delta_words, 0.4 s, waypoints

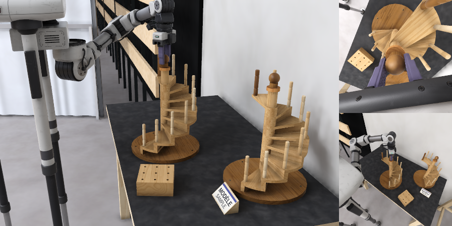R -21 342 1489, 0 100 0, 50 0 86, 35. Base. Camera 746, 0 36 93, 100 0 0

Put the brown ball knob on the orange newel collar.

R down 1 cw 8 open 11 B500500500
